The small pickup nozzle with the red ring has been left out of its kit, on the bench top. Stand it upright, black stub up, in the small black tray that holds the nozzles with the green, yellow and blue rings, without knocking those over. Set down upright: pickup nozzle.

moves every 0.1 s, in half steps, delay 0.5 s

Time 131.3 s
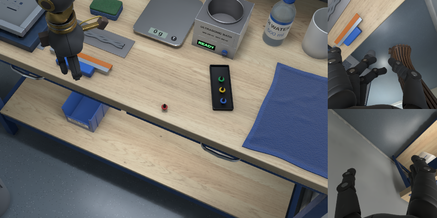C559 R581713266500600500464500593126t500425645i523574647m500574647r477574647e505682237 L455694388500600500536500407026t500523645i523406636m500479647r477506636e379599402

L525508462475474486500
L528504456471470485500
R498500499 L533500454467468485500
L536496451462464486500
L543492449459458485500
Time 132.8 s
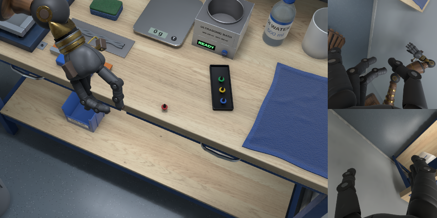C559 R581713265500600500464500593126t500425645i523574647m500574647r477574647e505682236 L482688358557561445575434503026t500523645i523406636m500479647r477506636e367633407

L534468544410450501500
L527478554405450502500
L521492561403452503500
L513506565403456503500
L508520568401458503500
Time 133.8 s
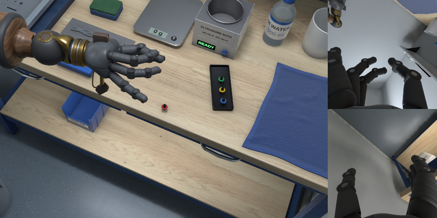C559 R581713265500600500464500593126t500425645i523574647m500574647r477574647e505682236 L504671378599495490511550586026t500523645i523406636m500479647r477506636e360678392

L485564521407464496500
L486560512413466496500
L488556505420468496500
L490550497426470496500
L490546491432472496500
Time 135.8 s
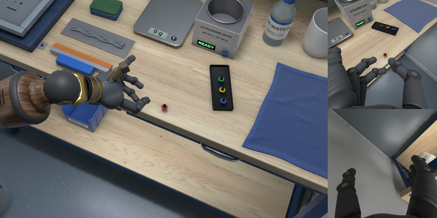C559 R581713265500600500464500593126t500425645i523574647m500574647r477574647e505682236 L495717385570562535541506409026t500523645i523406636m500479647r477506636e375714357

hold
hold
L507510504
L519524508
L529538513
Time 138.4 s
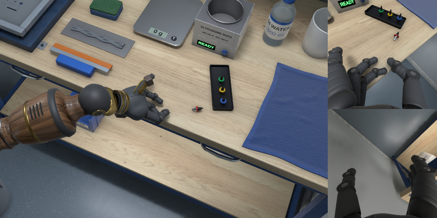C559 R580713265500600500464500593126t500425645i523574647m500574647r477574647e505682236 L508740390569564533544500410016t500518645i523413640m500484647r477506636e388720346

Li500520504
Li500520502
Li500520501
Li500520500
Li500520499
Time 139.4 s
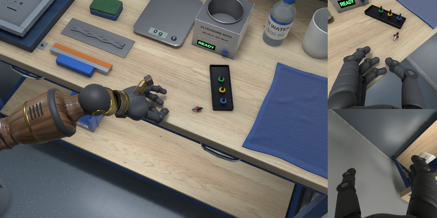C559 R580713265500600500464500593126t500425645i523574647m500574647r477574647e505682236 L508740390569564533544500410013t500516645i523468654m500486647r477505636e388720346

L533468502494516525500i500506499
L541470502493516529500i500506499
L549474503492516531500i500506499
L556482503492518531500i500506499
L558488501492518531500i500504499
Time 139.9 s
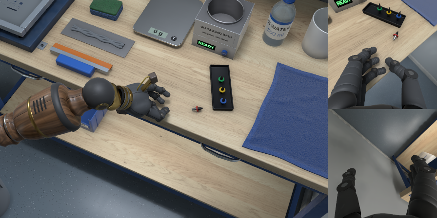C559 R581713265500600500464500593126t500425645i523574647m500574647r477574647e505682236 L510737391564572528539502408013t500516645i523479653m500486647r477504637e396718351

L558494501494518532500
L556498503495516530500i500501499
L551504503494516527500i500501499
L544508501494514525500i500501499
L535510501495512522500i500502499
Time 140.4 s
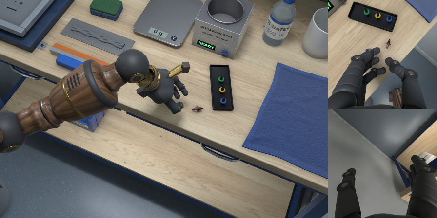C559 R581713265500600500464500593126t500425645i523574647m500574647r477574647e505682236 L524732391543590513520504402013t500516645i523488652m500486647r477504637e425710354

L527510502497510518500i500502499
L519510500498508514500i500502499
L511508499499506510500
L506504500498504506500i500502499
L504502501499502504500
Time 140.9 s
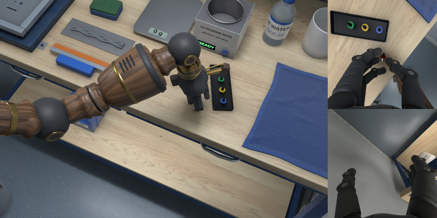C559 R581713265500600500464500593126t500425645i523574647m500574647r477574647e505682236 L536733391521598503506502400013t500516645i523490650m500486647r477504637e449693355

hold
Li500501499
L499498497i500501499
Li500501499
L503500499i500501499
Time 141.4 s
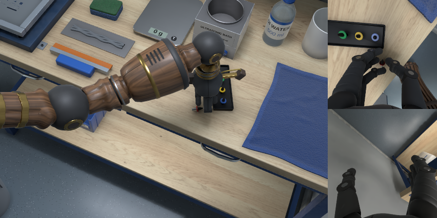C559 R581713266500600500464500593126t500425645i523574647m500574647r477574647e505682237 L540735392511599500500500400013t500516645i523492649m500486647r477504637e457685355

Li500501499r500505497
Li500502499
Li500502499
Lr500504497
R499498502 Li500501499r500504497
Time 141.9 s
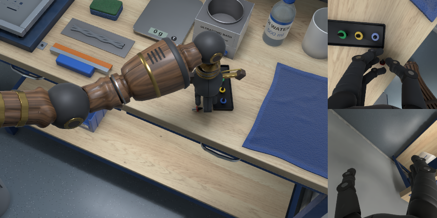C559 R581713265500600500464500593126t500425645i523574647m500574647r477574647e505682236 L540735392510599500500500400013t500516645i523494648m500486647r477504637e457685355

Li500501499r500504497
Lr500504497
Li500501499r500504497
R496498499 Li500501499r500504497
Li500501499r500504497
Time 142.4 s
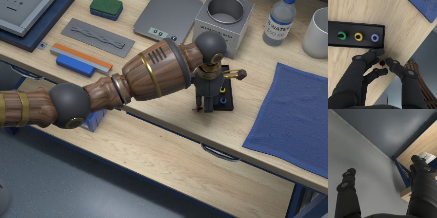C559 R581713265500600500464500593126t500425645i523574647m500574647r477574647e505682236 L540735391510599500500500400013t500516645i523496646m500486647r477510633e457685355

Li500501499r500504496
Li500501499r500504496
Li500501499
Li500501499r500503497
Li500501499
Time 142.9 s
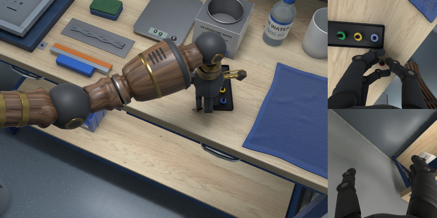C559 R580712265500600500464500593126t500425645i523574647m500574647r477574647e504682236 L540735391510599500500500400013t500516645i523498645m500486647r477515629e457685355

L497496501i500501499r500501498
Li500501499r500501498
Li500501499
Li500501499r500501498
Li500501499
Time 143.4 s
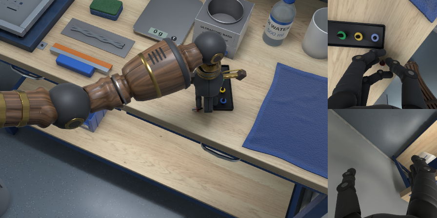C559 R581713265500600500464500593126t500425645i523574647m500574647r477574647e505682236 L540735392510599500500500400013t500516645i523499644m500486647r477519624e457685355

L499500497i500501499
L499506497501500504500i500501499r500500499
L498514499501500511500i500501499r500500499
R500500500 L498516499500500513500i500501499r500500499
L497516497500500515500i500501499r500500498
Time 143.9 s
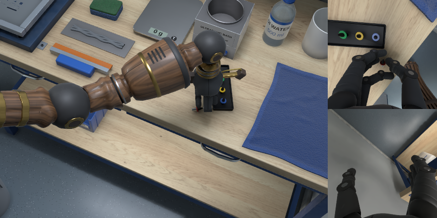C559 R581713265500600500464500593126t500425645i523574647m500574647r477574647e505682237 L540735392510599500500500400013t500516645i523501642m500486647r477521621e457685355

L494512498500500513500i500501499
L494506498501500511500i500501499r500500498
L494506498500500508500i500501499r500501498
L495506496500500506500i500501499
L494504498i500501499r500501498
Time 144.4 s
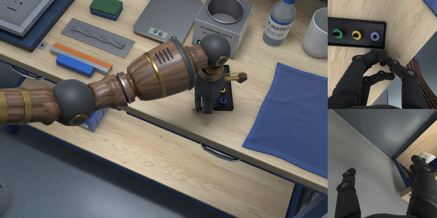C559 R581713266500600500464500593126t500425645i523574647m500574647r477574647e505682237 L539739392501600500500500400013t500516645i523502641m500486647r477521620e460679355

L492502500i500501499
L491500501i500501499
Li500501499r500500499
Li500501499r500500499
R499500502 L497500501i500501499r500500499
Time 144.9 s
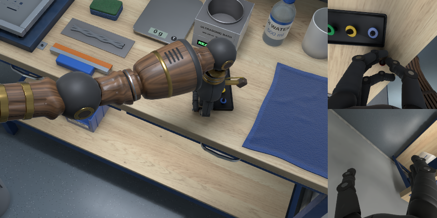C559 R581713265500600500464500593126t500425645i523574647m500574647r477574647e505682236 L537741391494600500500500400013t500516645i523503639m500486647r477522617e463675355

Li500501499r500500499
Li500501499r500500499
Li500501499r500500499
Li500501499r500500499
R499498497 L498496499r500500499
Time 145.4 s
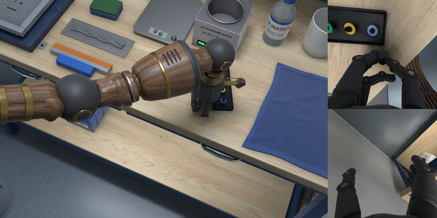C559 R581713266500600500464500593126t500425645i523574647m500574647r477574647e505682236 L536741391494600500500500400013t500516645i523504638m500486647r477522615e462677355

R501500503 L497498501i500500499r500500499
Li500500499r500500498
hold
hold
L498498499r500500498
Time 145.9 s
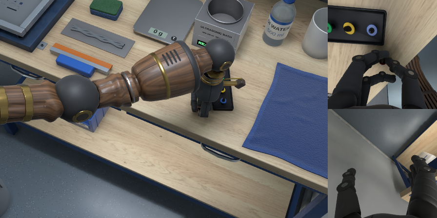C559 R580713265500600500464500593126t500425645i523574647m500574647r477574647e504682236 L536741391494600500500500400013t500516645i523505637m500486647r477523614e462677355

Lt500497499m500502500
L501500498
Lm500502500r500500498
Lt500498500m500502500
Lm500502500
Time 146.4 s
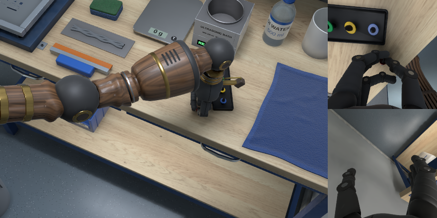C559 R581713265500600500464500593126t500425645i523574647m500574647r477574647e505682237 L536741392494600500500500400012t500516645i523505636m500486647r477523611e462677355

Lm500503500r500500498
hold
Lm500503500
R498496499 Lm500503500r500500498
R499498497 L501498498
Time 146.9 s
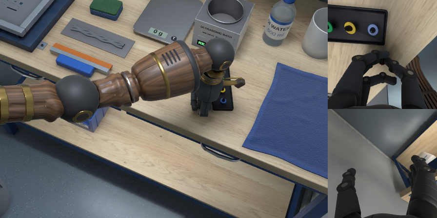C559 R581713265500600500464500593126t500425645i523574647m500574647r477574647e505682236 L536741391494600500500500400007t500513645i523505636m500488647r477523609e462677355

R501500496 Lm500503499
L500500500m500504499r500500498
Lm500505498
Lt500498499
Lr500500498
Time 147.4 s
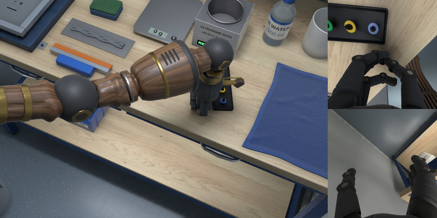C559 R580712266500600500464500593126t500425645i523574647m500574647r477574647e505682237 L536741391494600500500500400005t500513645i523505636m500490647r477523606e462677355

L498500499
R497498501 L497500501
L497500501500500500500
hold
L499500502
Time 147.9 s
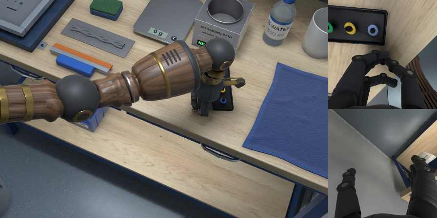C559 R581713265500600500465500594126t500425645i523574647m500574647r477574647e505682236 L537741391494600500500500400004t500513645i523505636m500492647r477523604e462677355

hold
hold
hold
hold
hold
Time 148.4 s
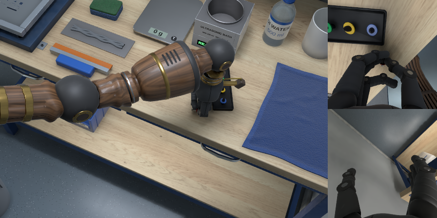C559 R581713265500600500464500593126t500425645i523574647m500574647r477574647e505682236 L536741391494600500500500400004t500513645i523505636m500492647r477523603e462677355

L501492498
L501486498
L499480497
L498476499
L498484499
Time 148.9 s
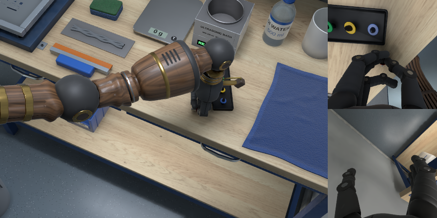C559 R581713266500600500464500593126t500425645i523574647m500574647r477574647e505682237 L536741392494600500500500400004t500513645i523505636m500492647r477523603e462677355

R499500502 L500494500
hold
L500498500
hold
hold
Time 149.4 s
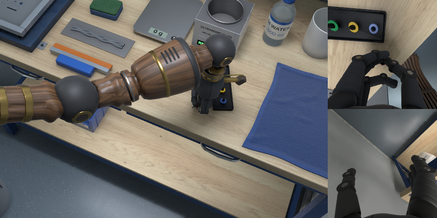C559 R581713265500600500464500593126t500425645i523574647m500574647r477574647e505682236 L536736391494600500500500400004t500513645i523505636m500492647r477523603e462678355

L500498500
L502498501
hold
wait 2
L501488504
L503478509501500498500
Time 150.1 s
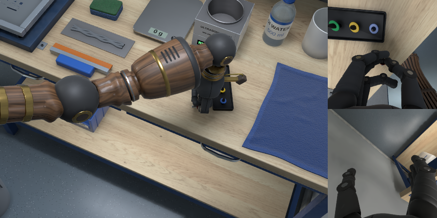C559 R581713265500600500464500593126t500425645i523574647m500574647r477574647e505682237 L536736391494600500500500400004t500513645i523505636m500492647r477523603e462677355

L504470520499500489500
L508468530498500479500
L512476535499500468500
L515484538500500460500
L514488542501500456500
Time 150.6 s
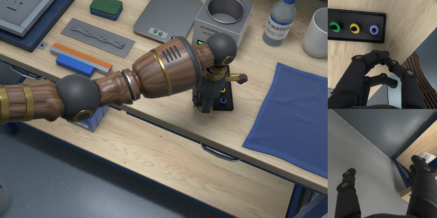C559 R581713266500600500464500593126t500425645i523574647m500574647r477574647e505682237 L537735392494600500500500400004t500513645i523505636m500492647r477523603e462676356

R498498499 L512490543500498454500
L510494543500498454500
L509496545500500452500
L511500545500500452500
R499500502 L511502545500500452500
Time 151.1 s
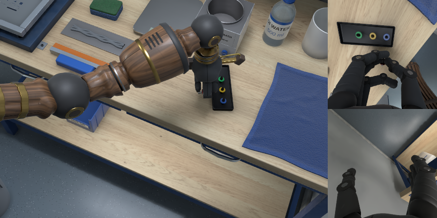C559 R581713265500600500464500593126t500425645i523574647m500574647r477574647e505682236 L541729401521598500500500400004t500513645i523505636m500492647r477523603e452685362

L514506544500500452500
L513508540500500454500
L510510536499498458500
R499498497 L509510532500498460500
L508512528502500467500
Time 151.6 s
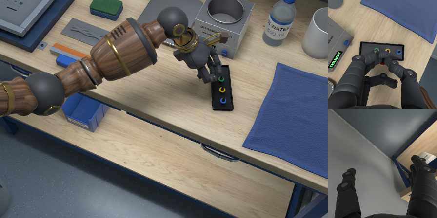C559 R581713265500600500464500593126t500425645i523574647m500574647r477574647e505682236 L545727413560580501501500400004t500513645i523505636m500492647r477523603e436695370

L507518523501500475500
L505522516500498485500
L501522509
L499512502
L499502497
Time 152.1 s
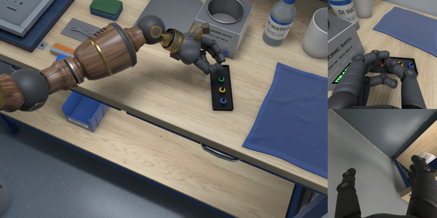C559 R580713265500600500464500593126t500425645i523574647m500574647r477574647e505682236 L549729423586550501501500400004t500513645i523505636m500492647r477523603e429696373

hold
L501500496
hold
L503508499
L502516501
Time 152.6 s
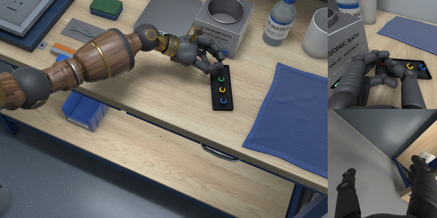C559 R581713266500600500464500593126t500425645i523574647m500574647r477574647e505682237 L550733427591542502502500400004t500513645i523505636m500492647r477523603e430695373

L498516499
L498510499
R499498497 L503510499
L505508497
L503506499
